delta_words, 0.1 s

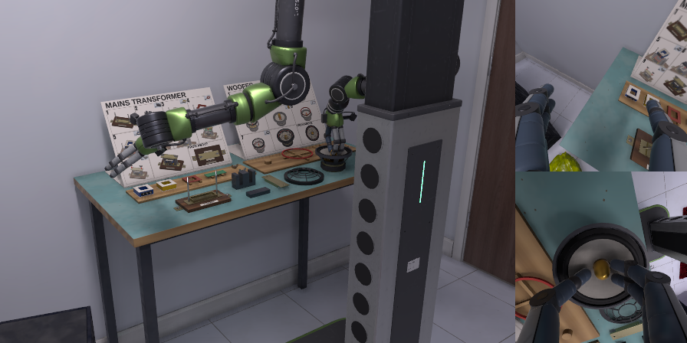R 266 588 1787, 2 100 -7, 31 -7 -95, 27, tips 0 -23 145, 12 21 146, -12 21 147. L -348 468 1353, -63 61 47, 53 -10 84, 126, tips 0 75 145, 12 -74 147, -12 -74 147. Base. Camera 659, 0 35 94, 100 1 0

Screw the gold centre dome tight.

R right 0 tipaway 0 open 1t500500500i500500500m500500500 L right 0 B500500500
